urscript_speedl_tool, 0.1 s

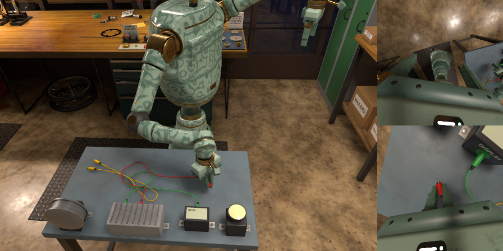R 47 871 662, 9 99 -12, -78 0 -63, 12. L 474 459 1073, 0 100 0, -56 0 -83, 110. Base. Camera 937, -2 65 76, 100 4 0

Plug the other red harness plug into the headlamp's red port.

speedl(in_tool([0.099, -0.047, 0.022, -0.07, -0.03, 0.70]), a=5) # right
rq_move(254) # right
speedl(in_tool([0.000, 0.000, 0.000, 0.00, 0.00, 0.00]), a=5) # left
rq_move(0) # left
set_base([0.000, 0.000, 0.00])
